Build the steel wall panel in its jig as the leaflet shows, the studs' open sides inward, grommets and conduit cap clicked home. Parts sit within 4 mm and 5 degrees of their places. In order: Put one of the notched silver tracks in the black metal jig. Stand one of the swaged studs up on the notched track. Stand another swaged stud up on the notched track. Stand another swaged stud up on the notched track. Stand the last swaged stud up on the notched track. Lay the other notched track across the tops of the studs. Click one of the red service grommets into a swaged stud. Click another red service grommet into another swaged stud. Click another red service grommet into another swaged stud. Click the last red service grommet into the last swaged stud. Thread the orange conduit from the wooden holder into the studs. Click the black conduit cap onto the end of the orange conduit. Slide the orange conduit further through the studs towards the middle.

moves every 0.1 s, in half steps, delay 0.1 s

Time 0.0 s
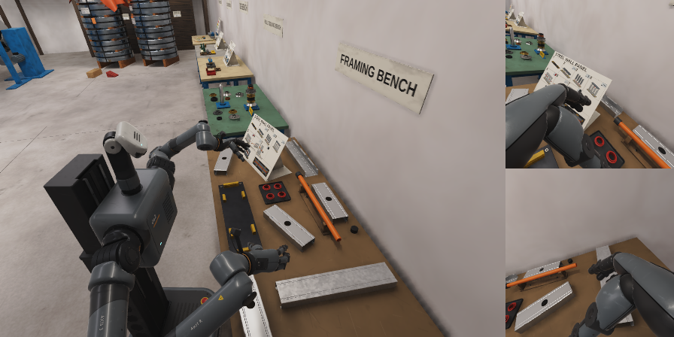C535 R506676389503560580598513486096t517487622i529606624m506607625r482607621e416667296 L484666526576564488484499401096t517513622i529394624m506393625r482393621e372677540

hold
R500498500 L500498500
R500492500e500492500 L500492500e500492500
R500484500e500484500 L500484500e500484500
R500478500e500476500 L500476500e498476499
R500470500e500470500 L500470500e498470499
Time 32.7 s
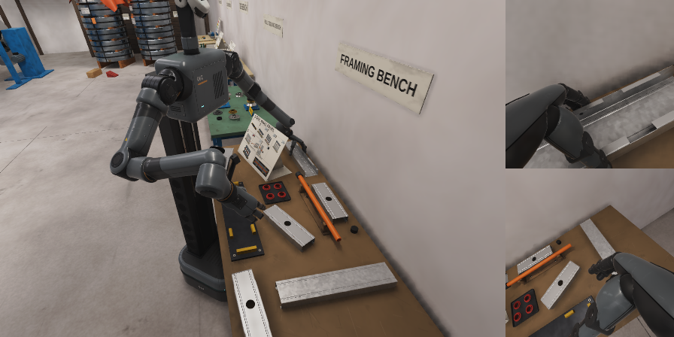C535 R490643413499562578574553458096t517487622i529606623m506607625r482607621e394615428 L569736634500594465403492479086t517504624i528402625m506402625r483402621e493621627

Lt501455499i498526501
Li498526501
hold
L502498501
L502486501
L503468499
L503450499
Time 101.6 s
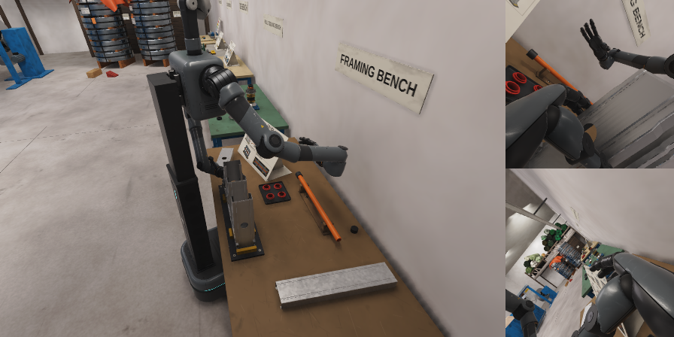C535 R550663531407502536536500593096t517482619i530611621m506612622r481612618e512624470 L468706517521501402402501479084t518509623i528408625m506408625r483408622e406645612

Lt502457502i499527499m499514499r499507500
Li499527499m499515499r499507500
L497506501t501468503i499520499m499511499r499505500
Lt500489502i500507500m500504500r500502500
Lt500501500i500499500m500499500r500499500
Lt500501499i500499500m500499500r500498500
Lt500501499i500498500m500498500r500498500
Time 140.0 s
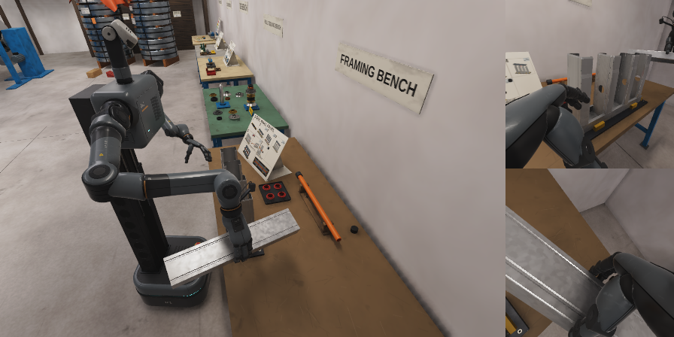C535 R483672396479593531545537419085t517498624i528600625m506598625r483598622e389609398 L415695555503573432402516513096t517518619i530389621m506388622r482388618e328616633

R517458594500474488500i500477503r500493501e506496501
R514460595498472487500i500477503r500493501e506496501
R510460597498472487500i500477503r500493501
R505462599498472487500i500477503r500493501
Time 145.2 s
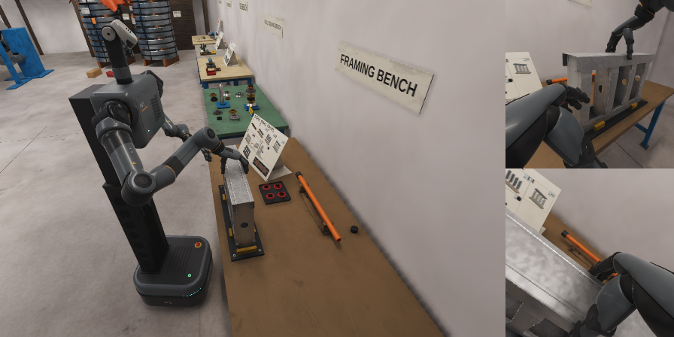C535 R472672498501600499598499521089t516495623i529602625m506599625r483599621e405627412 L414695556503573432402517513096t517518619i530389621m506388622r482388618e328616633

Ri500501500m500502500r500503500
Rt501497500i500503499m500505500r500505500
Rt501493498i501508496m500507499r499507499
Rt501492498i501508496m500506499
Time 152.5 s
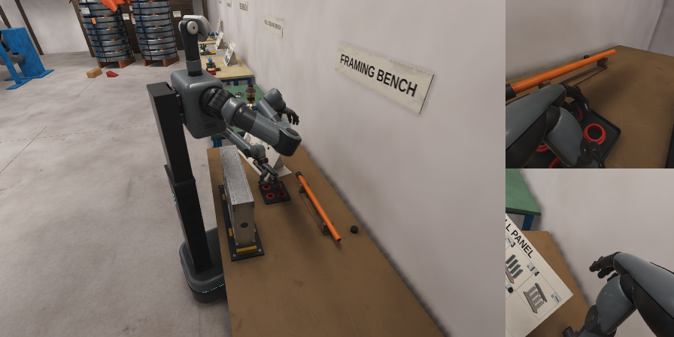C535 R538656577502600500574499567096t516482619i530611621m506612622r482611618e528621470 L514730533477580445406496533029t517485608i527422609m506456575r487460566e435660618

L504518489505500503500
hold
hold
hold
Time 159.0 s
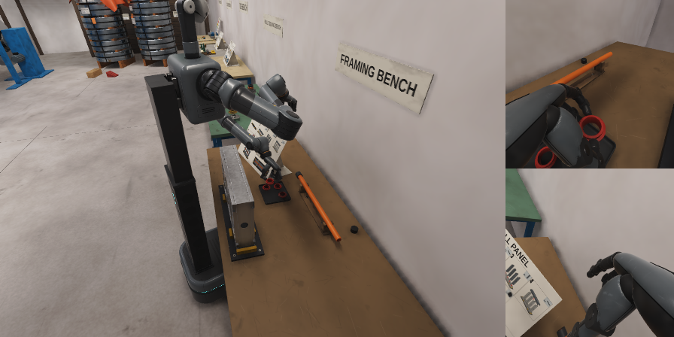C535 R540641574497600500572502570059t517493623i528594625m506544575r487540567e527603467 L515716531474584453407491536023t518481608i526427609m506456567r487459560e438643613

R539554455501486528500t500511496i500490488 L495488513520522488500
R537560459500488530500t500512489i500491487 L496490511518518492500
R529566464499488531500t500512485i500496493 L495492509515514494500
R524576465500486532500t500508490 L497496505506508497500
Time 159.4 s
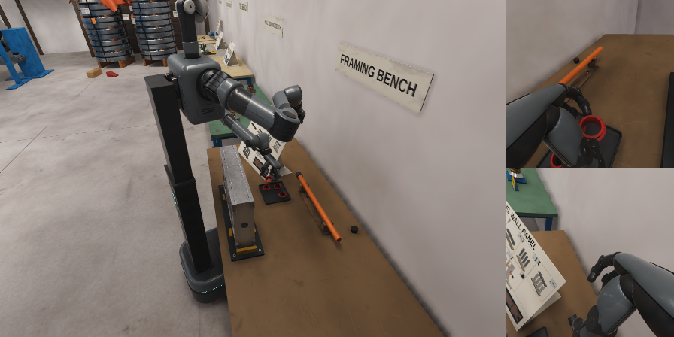C535 R547653565476597499562516577036t517509617i527579612m506544575r487540567e523599458 L514714534474592469412492548023t518481608i526427609m506456567r487459560e440642616

R520582468501488530500t500507501i499492497m500500499r500500498
R515588469502488529500t500500499i500498498m500499500r500501500
R508592470505488528500t500505498i500495499m500500499r500500499
R503592470506488526500t500499495i501503500m500500501r500500501 Lt500497499
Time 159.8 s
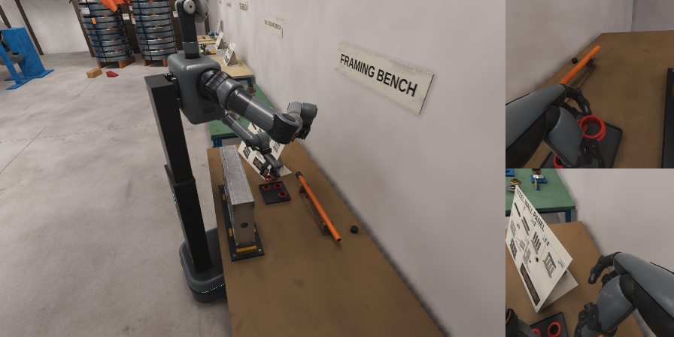C535 R550671558455589496549528582027t518516611i527575609m506544574r487540566e522602459 L514714535475592471413492549023t518481608i526427609m506456567r487459560e441641617

R499592472505488523500
R495592472507488520500
R490592472509488516500
R487590470510488515500
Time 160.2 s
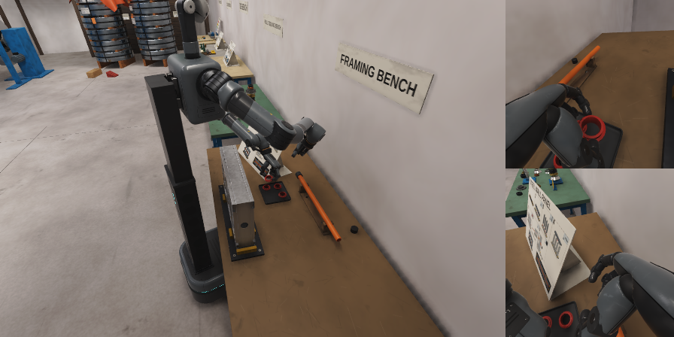C535 R549692551440580496536531588028t517516608i527577609m506544575r487540567e521611464 L514714535475592471413492549023t518481608i526427609m506456567r487459560e441641617

R481588469509488512500
R475588466512488507500
R470584463514486503500
R463578459514484499500e480532516
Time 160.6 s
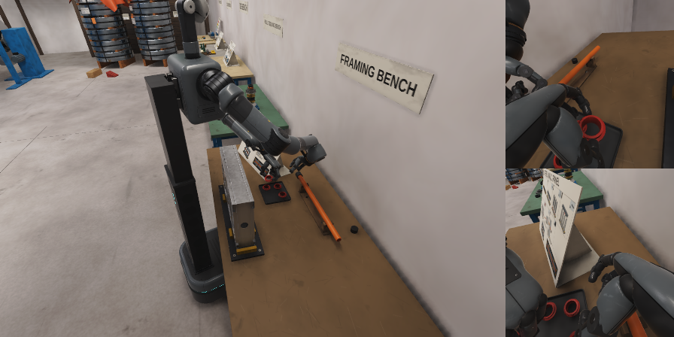C535 R544711544434575497525526593028t517515608i527577609m506544575r487540567e517621471 L514714535475592471413492549023t518481608i526427609m506456567r487459560e441641617

R460574457515484494500
R455570452516484488500
R456566455515484485500
R471556470510490490500
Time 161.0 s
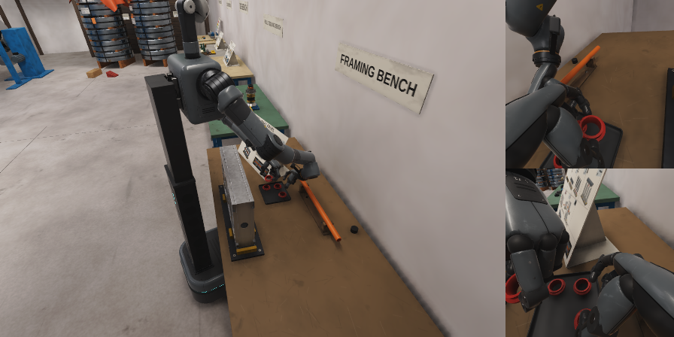C535 R535727535438579498514514598028t517515608i527577609m506544575r487540567e511628473 L514714535475592471413492549023t518481608i526427609m506456567r487459560e441641617

R485544485506494494500
R496524495
hold
hold
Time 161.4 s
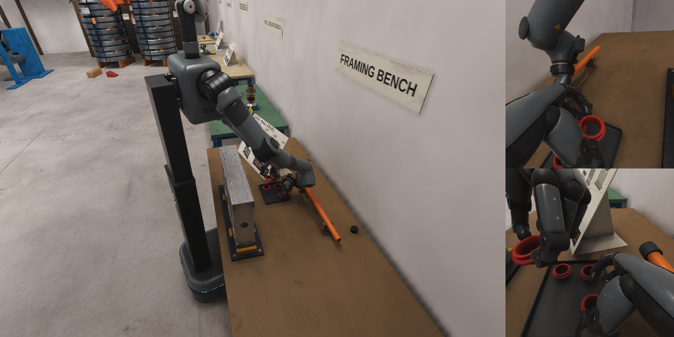C535 R532735532441581499511509599028t517515608i527577609m506544575r487540567e508632476 L514714535475592471413492549023t518481608i526427609m506456567r487459560e441641617

hold
hold
R507512499
R512524500
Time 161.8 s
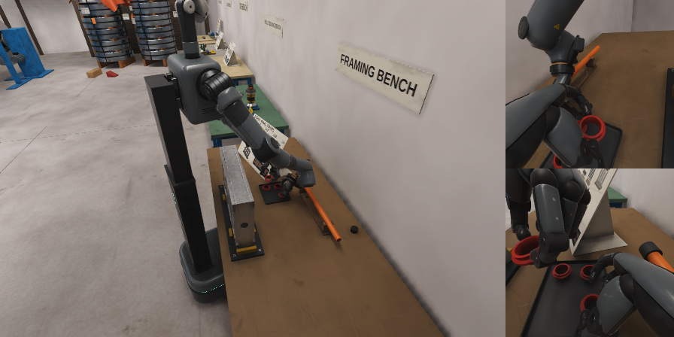C535 R532735531442581499511509599028t517515608i527577609m506544575r487540567e508632476 L514714534475592471413492549023t518481608i526427609m506456567r487459560e441641617

R509526500
R504524500
R500520500
R500514500
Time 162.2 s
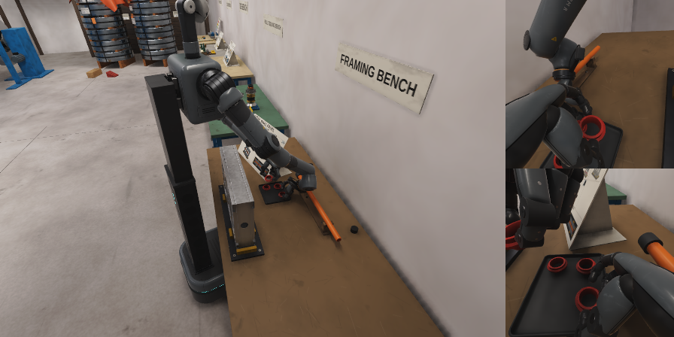C535 R533741531441581499511509599028t517515608i527577609m506544575r487540567e509634485 L514714535475592471413492549023t518481608i526427609m506456567r487459560e441641617

R500510500
R500506500
hold
hold
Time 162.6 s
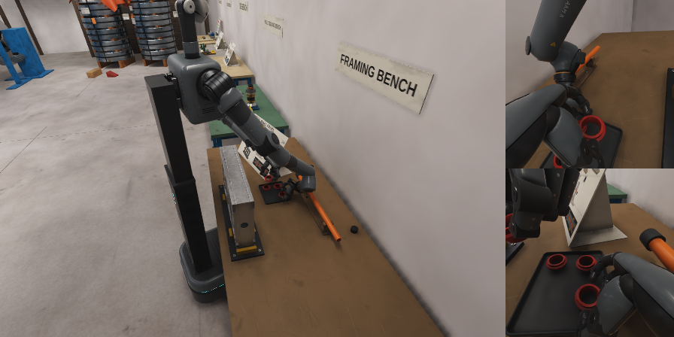C535 R533742531441581499511509599028t517515608i527577609m506544575r487540567e510634491 L514714535475592471413492549023t518481608i526427609m506456567r487459560e441641617

Rt500503500i500497500
Rt500505500i500495500
hold
Rt500504500i500495500
Rt500498500i500499500
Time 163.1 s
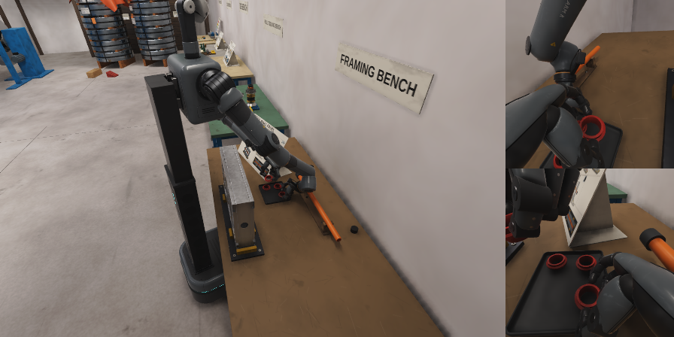C535 R533742531441581499511509599023t517519608i526573609m506544575r487540567e510634490 L514714534475592471413492549023t518481608i526427609m506456567r487459560e441641617

Rt500501499i500497499m500500499r500500499
Rt500504499i500495498m500500497r500500497
Rt500506499i499494498
Rm500500497r500500497
Rt501507499i500493498m500500497r500500497
Rm500500497r500500497
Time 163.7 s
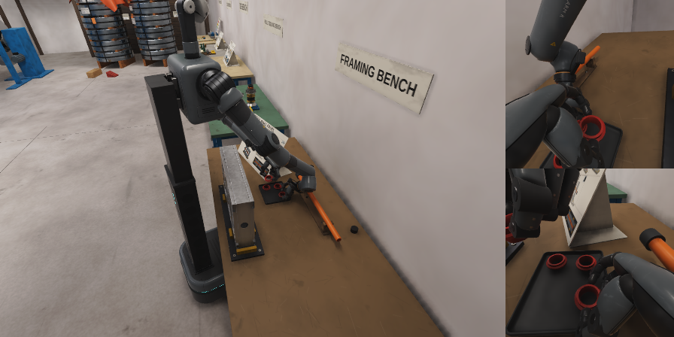C535 R533742531441581498511509599023t517519608i526572609m506544572r487540564e510634490 L514714534475592471413492549023t518481608i526427609m506456567r487459560e441641617

Rm500500497r500500497
hold
Rt501507498m500500497r500501497
R500496500
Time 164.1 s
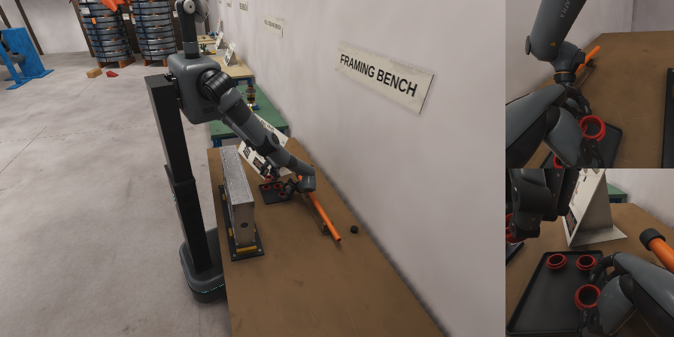C535 R533742531441581498511510599023t517519608i526572609m506544568r487540560e510634490 L514714535475592471413492549023t518481608i526427609m506456567r487459560e441641617

R500488500
R500480500t501504499i500495498m500500497r500501498 Lt499497499
R499474502
R497470501m500501498r500501499
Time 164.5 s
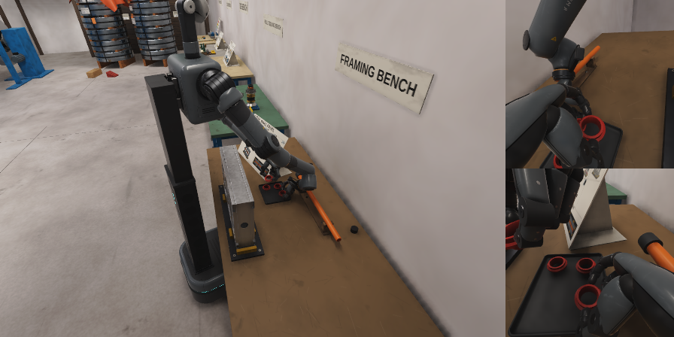C535 R534739531442581498511510599023t517519608i526573609m506544565r487542557e509634485 L514714535475592471413492549023t517481608i526427609m506456567r487459560e441641617

R500468500e505482455
R500478500e505486471
Re500494491
hold
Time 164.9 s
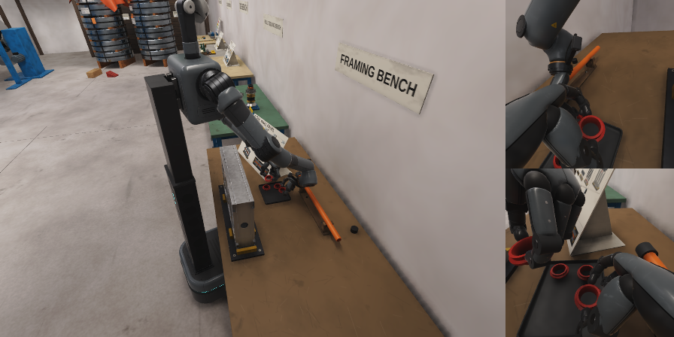C535 R533734532442581498511509599023t517519608i526573609m506545564r486542557e509631476 L514714534475592471413492549023t516481608i526427609m506456567r487459560e441641617

R500500500
R500500500500502500500 L497498501
R499498497497504494500 L493496501495494504500
R497496496493508487500 L490494501490486510500
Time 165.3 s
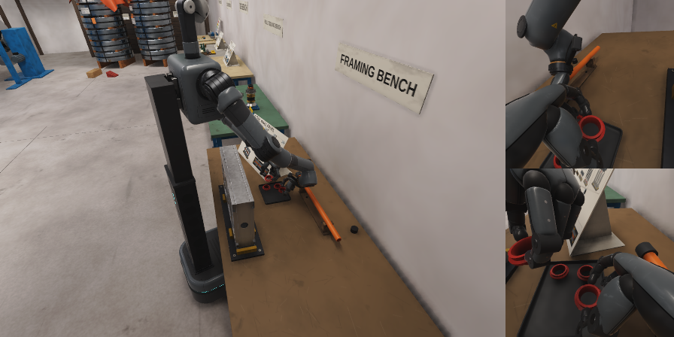C535 R534734532442581499512510599023t517519608i526573609m506545564r486542557e509631476 L514714535474592470413492549023t516481608i526427609m506456567r487459560e441641617

R497498501492516482500 L482492504484482516500
R502500505494524478500 L477492508482480520500
R509494512496528477500t501505498i500494498 L476494510482478520500
R519484515500530479500t501506499i499493498 L477494512482478520500
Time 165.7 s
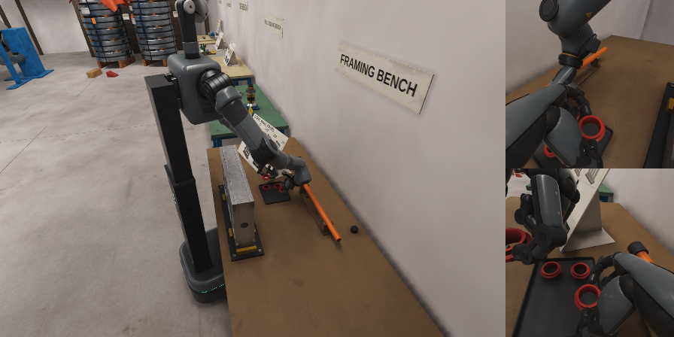C535 R534734532454589501527513596023t517519608i526572609m506545564r486542557e506628466 L510712535469584456408486538023t516481608i526427609m506456567r487459560e436642619

R528472515503530481500t501507498 L476494514481478522500
R531466515505532482500 L477494517480478519500
R533460511508532486500 L478494520480478519500t502497499
R535454508510532490500 L476494523480478519500
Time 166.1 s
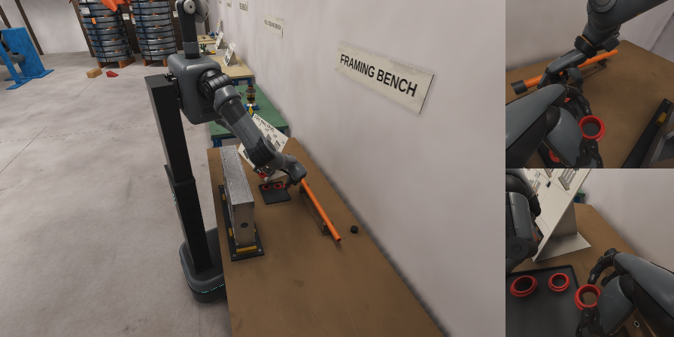C535 R541728536468594512549505587023t517519608i526573610m506545564r486542557e503624457 L505710538466572439406476524023t516481608i526427609m506456567r487459560e428644621

R540448506510532490500 L477494526479478521500
R539446503512532491500 L477494526479478521500
R542444498513534493500 L477492529482478520500
R543442492514534496500 L477492533482478520500e464490524
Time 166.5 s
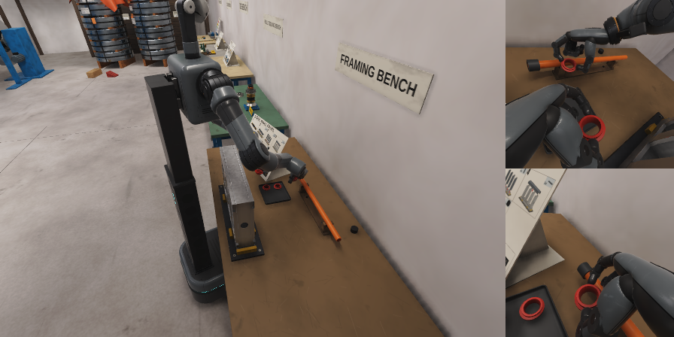C535 R550716537479594526568495573023t517519608i526573610m506545564r486542557e497623451 L500708543468556424407465513023t517481608i526427609m506456567r487459560e419644625

R543442485514534496500 L475494532480478519500
R541442479515534497500 L477494533480478519500
R540444474514534499500 L475494532480478519500
R540446469515534502500 L473494533481476517500
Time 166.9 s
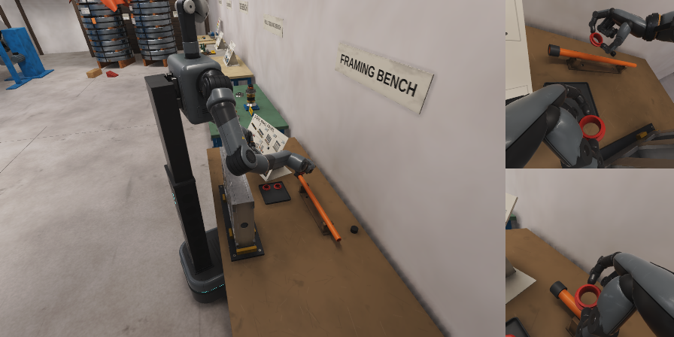C535 R560703534490591540584486552023t517519608i526573610m506545564r486542557e485627448 L495706549475541412412453503023t517481608i526427609m506456567r487459560e411642629

R536450463516534504500 L470496529483476518500
R534454459515532506500 L471494527482478520500
R531458456512532507500 L470496525482476520500
R531464453514532508500 L470498522483476518500
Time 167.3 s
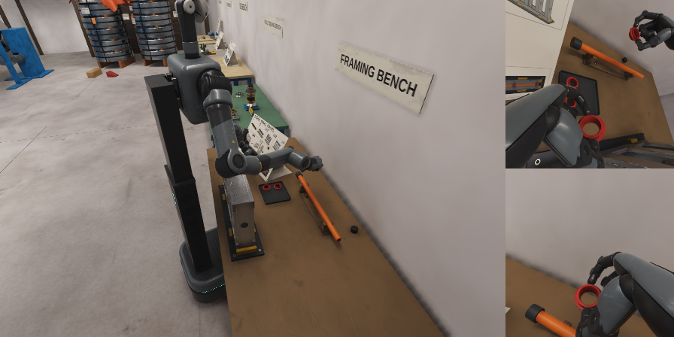C535 R568692526498586552595485528023t517519608i526573610m506545564r486542557e475630447 L489704555487526404420440495023t517481608i526427609m506456567r487459560e401639631

R528468449513532509500 L469500519483476518500
R525474443512532511500 L466500516482476520500
R521480441512532511500 L464500512482476520500
R518486439514532512500 L463500509483476518500
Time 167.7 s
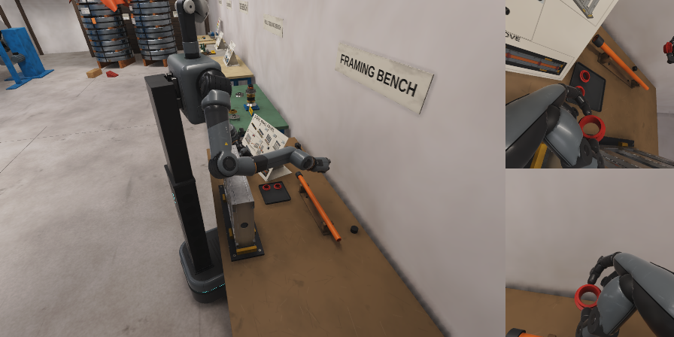C535 R574686514505580559600491503023t517519608i526573610m506545564r486542557e468632448 L482704559503513401431428489023t517481608i526427609m506456567r487459560e391637631

R515490435513532514500 L464500507485476519500
R512496433510530515500 L464500503485474519500
R507500433509530516500 L463502500483474518500
R504506431511530517500 L462504499483476518500
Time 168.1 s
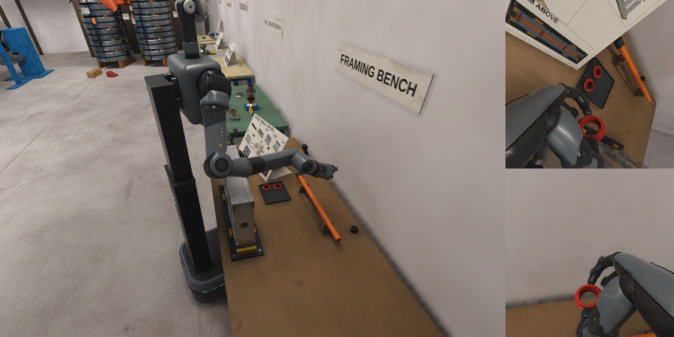C535 R577684500512575565598503479023t517519608i526573610m506545564r486542557e463633450 L475703560521503402445418486023t518481608i526427609m506456567r487459560e380633628

R499510431511530517500 L461504497485476519500
R495514431510528519500 L462502495485476519500
R490520428509528521500 L461502492482476520500
R487524429509528521500 L460504489482476520500
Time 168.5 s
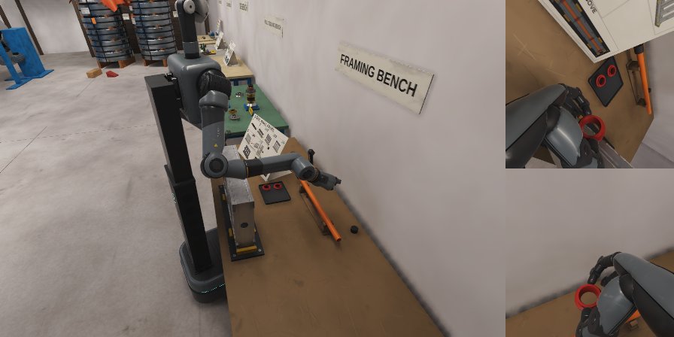C535 R577686485516572568589519459023t517519608i526573610m506545564r486542557e459634450 L467704560538496408459409488023t518481608i526427609m506456567r487459560e371630624

R481526430509528521500 L461504488485474519500
R477528430509528521500 L462504486485474519500
R470530431509526521500 L463504484485476519500
R464532432510526524500 L463504484485476519500
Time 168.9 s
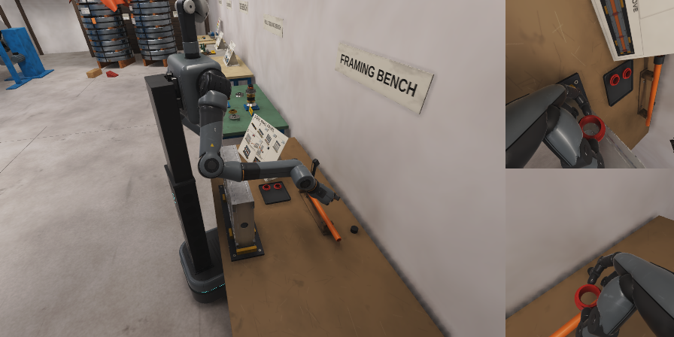C535 R572692470519569569574536443023t517519608i526573610m506545564r486542557e456633450 L459705557556492418476403493023t518481608i526427609m506456567r487459560e362626617

R461534435510526524500 L464504482484476521500
R458536436510524524500 L465504481482476520500
R452538439511524525500 L466504479483476518500
R445538442513524526500 L469506481485476519500
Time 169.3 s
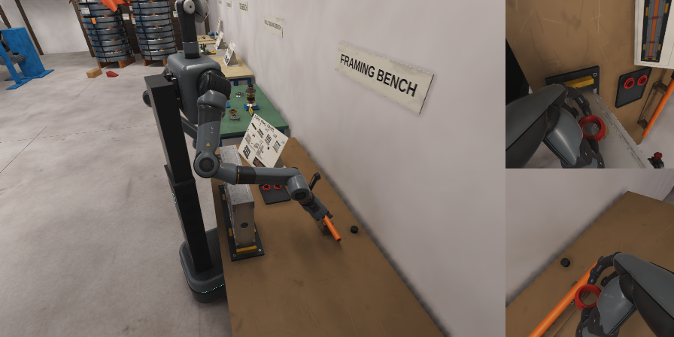C535 R563699456521567571555552435023t517519608i526573610m506545564r486542557e452632449 L452705554571492430491400502023t518481608i526427609m506456567r487459560e355622608

R439538446513522526500 L480504482487480516500
R440534451512520523500 L490502485491484513500
R462520470508512514500 L497502494493492508500
hold
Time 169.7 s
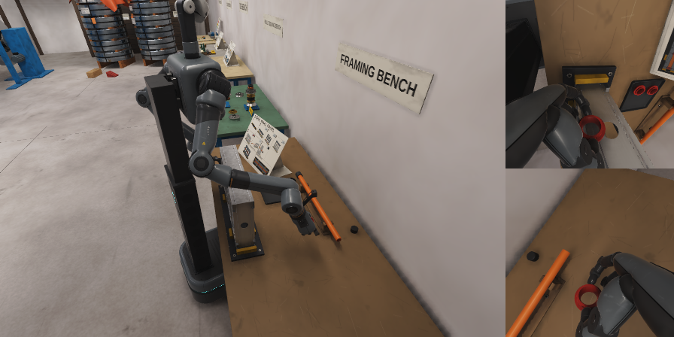C535 R551707445521564574534567433023t517519608i526573610m506545564r486542557e449630448 L449706550581495441501401510023t518481608i526427609m506456567r487459560e351618598

Rt502506499i499492497 L501500503500500500500
R501500503
L500500500
hold
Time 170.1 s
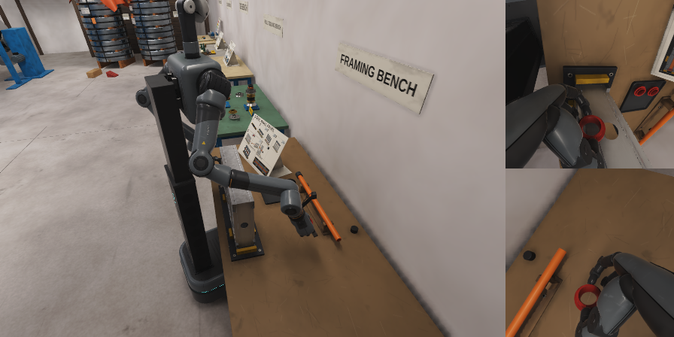C535 R550707445521563574533567434023t517519608i526572610m506545564r486542557e448630448 L449706551581495442502401511023t518481608i526427609m506456567r487459560e350618597

hold
L501500498
L501498498
hold
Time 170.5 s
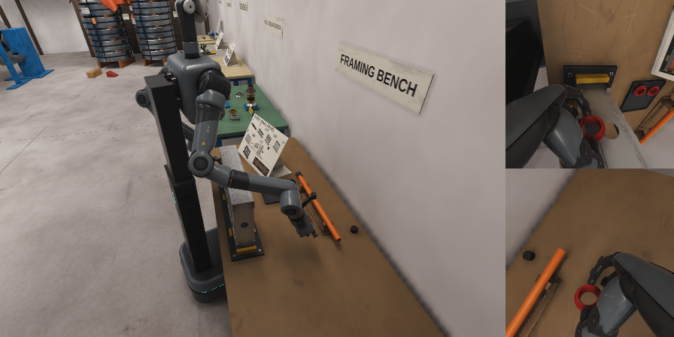C535 R550707444521563574533567434023t517519608i526572609m506545564r486542557e448630448 L449706550581495442502401510023t518481608i526427609m506456567r487459560e351618597

L500500500
hold
hold
R470514484508508511500
R438530468513518521500
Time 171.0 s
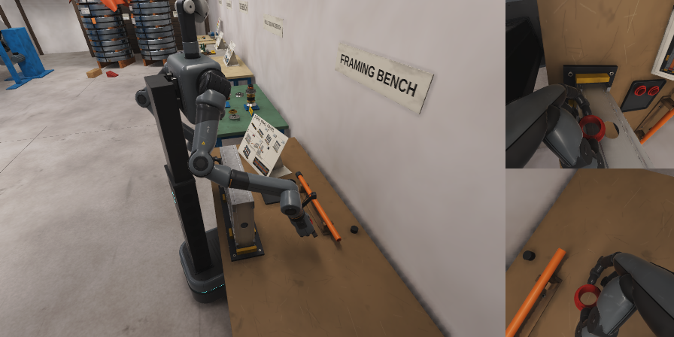C535 R550707444521563575532568434023t518519608i526572609m506545564r486542557e448630448 L449706550581495442502401510023t518481608i526427609m506456567r487459560e350618596

R418534462518520526500
R415532464520518525500
R414528470521518523500e479486493
R411524476522518522500
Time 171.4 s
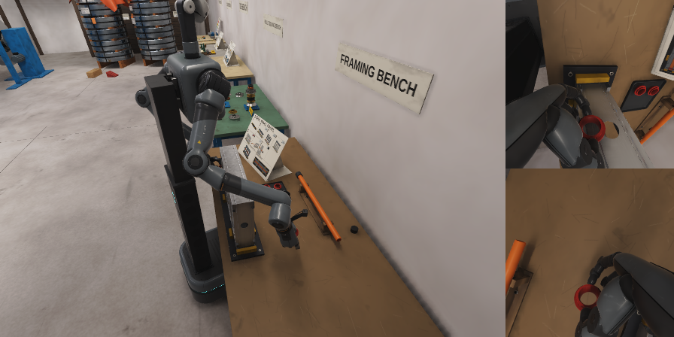C535 R532714437521556580509580441023t518519608i526572609m506545564r486542557e444628447 L449706550581495441502401510023t518481608i526427609m506456567r487459560e350618596

R409520479523516520500
R406516484527516517500
R403512490528516515500
R404506492529516514500
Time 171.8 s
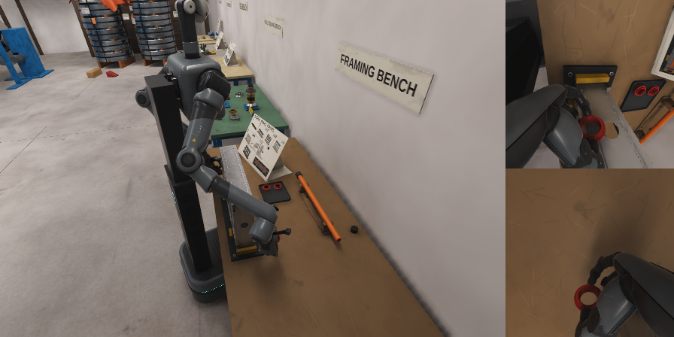C535 R512718433526543586490590458023t518519608i526572609m506545564r486542557e439626447 L449706550581495441502401510023t518481608i526427609m506456567r487459560e350618596

R403498497531516510500
R404490500532516504500
R407484503532516500500
R410478505531516497500
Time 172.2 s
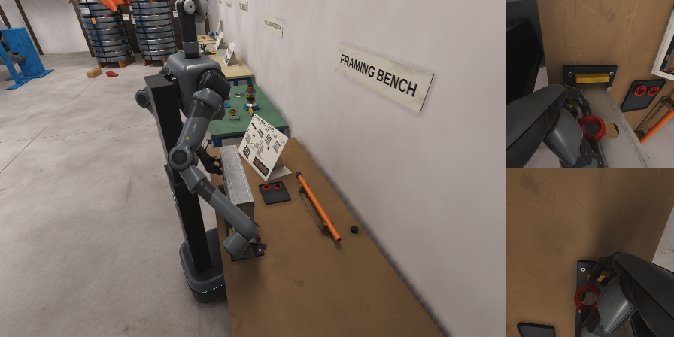C535 R491716433535524590481596481023t518519608i526572609m506545564r486542557e432624449 L449706550581495441502401510023t518481608i526427609m506456567r487459560e350618596

R418472507530516491500
R429468509527516485500
R456468514520514484500
R480474519514512487500
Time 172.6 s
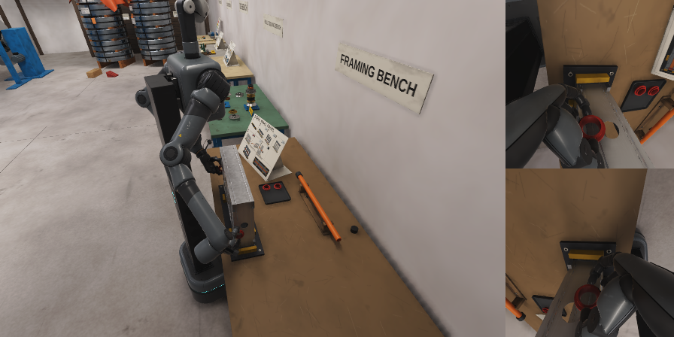C535 R475709435548502588488599504023t518519608i526572609m506545564r486542557e425623452 L449706550581495441502401510023t518481608i526427609m506456567r487459560e350618596

R497486514
R500494504
hold
hold
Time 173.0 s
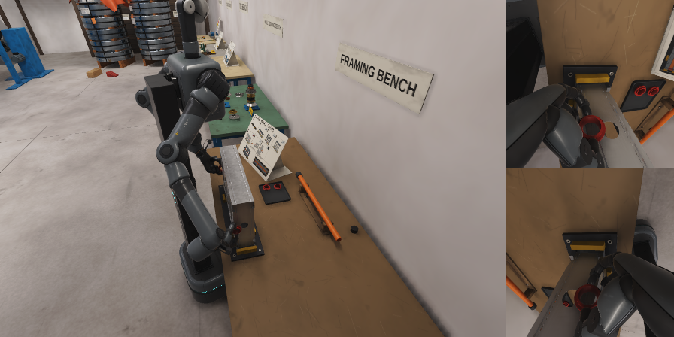C535 R474706437551497586493599508023t518519608i526572609m506545564r486542557e421622455 L449706550581495442502401510023t518481608i526427609m506456567r487459560e350618596

R515504506 L518500501
R530504512 L535500503
R535504515502500501500 L539502503
R532504513 L536502502
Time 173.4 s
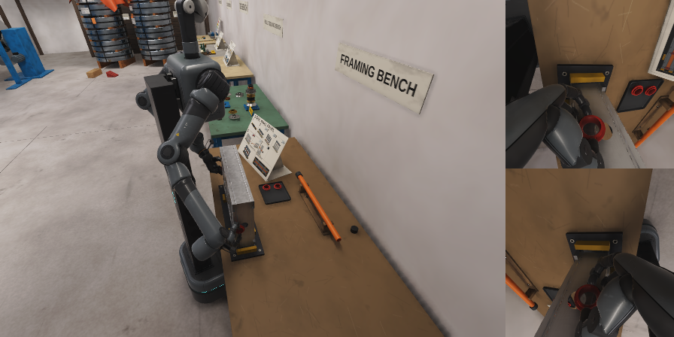C535 R478707439551496586493599508023t518519608i526572609m506545564r486542557e422623455 L454706551581495442501401511023t518481608i526427609m506456567r487459560e352620594

R525502509 L527500501
R515502506 L518500501
R507502504 L509500500
R503500502 L504500500
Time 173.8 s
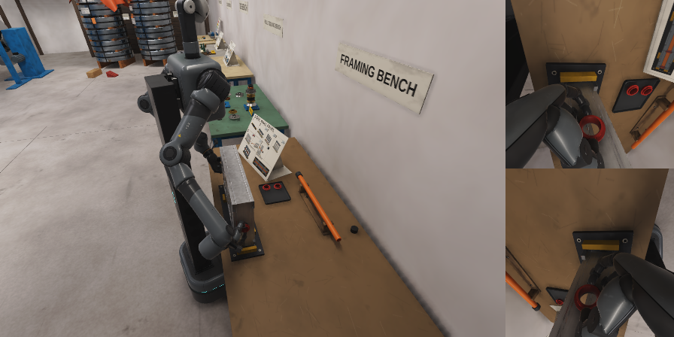C535 R483707440551496586492599509023t518519608i526572609m506545564r486542557e424624455 L459707551581495441501401510023t518481608i526427609m506456567r487459560e354623590

hold
hold
hold
R500500500501500498500 L500500500
R499498502 L500500500501500503500
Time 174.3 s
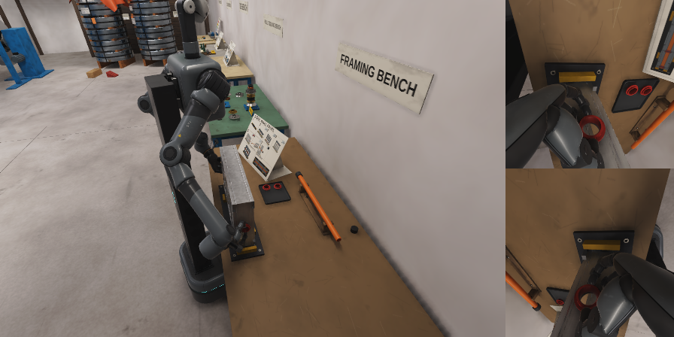C535 R483707440551496586492599509023t518519608i526572609m506545564r486542557e424624455 L459707551581495441502401510023t518481608i526427609m506456567r487459560e354623589

R501498503 L501500498
R500500504 L501500498500500500500
R500500504 L502500497
R500500504498498499500 L502500497500502500500
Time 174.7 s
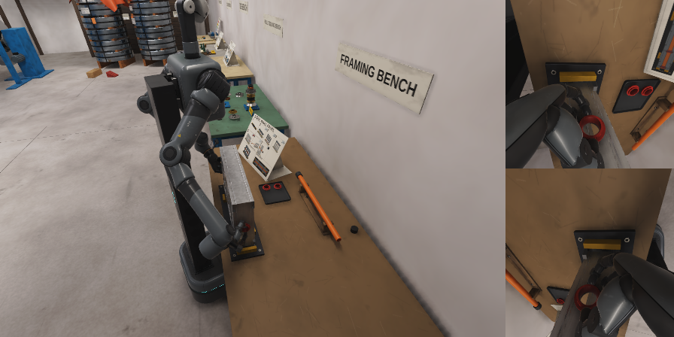C535 R483707441551495586493599510023t518519608i526572609m506545564r486542557e423624456 L459707550581496441503401510023t518481608i526427609m506456567r487459560e354623588

R498500503
L499500497t500497499i500504499r500499500
R497500501 L497500496t500496499i500505499m500500499
R497500501 Lm500499498r500499499
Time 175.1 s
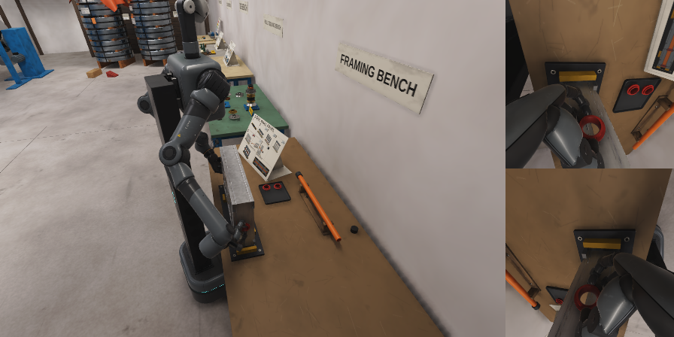C535 R483707442550496587493599509023t518518608i526572609m506545564r486542557e423624456 L460707550580496441503401510023t517481608i526427609m506456567r487459559e355623588

R497500501500494500500 L499500497500506500500r500499498
R499500502500490500500 L501500498500510500500m500499498
R500500504 L501500498500508500500
R499500506500496500500t501506498i500494498m500500499 L500500496t501498499i500504499
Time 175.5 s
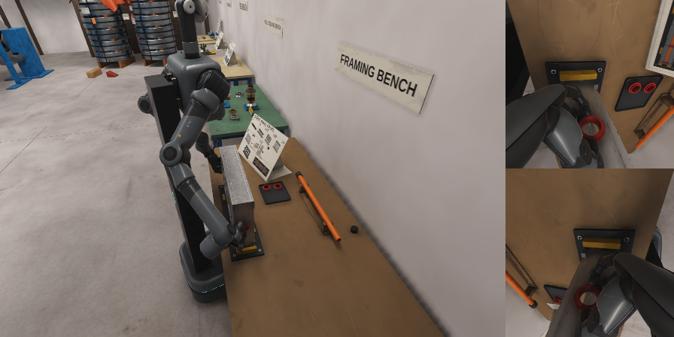C535 R482707442547496588493599508024t518518608i526572609m506545564r486542557e424624455 L459707549578496438503401510023t517481608i526427609m506455565r487458558e355624590

R499500506500494500500t501504498i500496499 L501498494500506500500m500501501r500501501
R500500509500492500500t501505498m500500501r500500501 L502500492502508501500t501497499m500501502r500501502
R500500509499492502500i499495498m500500501 L504500493502508501500i500505498
R500500509500492500500t500506498 L502500492500508500500t500496499m500499500r500499500
